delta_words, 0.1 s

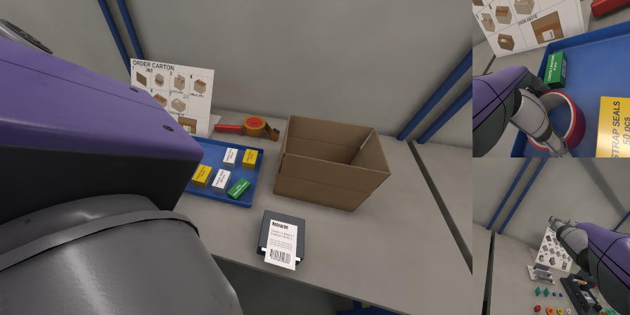R 581 270 -81, 33 87 38, 57 -50 65, 30, tips 55 104 74, 26 144 97, 4 153 102, -18 147 95. L -217 556 449, 2 100 -6, 36 -7 -93, 96, tips 15 11 123, 21 -103 125, 4 -106 125, -13 -106 122. Base. Head 51 48. Camera 601, 0 74 67, 100 0 0

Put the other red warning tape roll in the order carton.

R right 0 tipaway 0 close 1t500500500m500500501r500500500 L right 0 close 7t500493502i500504501m500505500r500505500 E500500
